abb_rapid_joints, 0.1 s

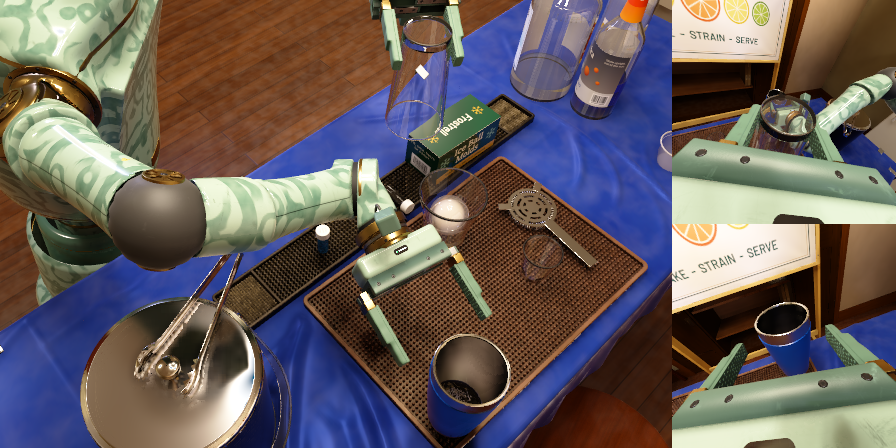R joints -42 138 40 105 76 -115 -16, 654 -437 162, 53 -80 -28, -84 -55 -1, 110. L joints 138 9 -107 72 -12 30 -66, 622 -169 355, 16 -95 -28, -99 -17 1, 63. Torso joints 143. Camera 544 -777 840, -3 59 -81, 100 6 0
T_ROB_R: MoveAbsJ [-41.5,137.5,40.2,105.4,75.8,-115.2,-16.2], vmax, fine, tool0;
T_ROB_R: g_MoveTo 109.6;
T_ROB_L: MoveAbsJ [137.7,8.7,-107.2,72.1,-11.6,30.0,-66.1], vmax, fine, tool0;
T_ROB_L: g_MoveTo 63.4;
Set_torso [143.0];

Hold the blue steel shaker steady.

T_ROB_L: MoveAbsJ [137.8,8.7,-107.2,72.2,-11.6,30.0,-66.1], vmax, fine, tool0;
T_ROB_L: g_MoveTo 53.4;
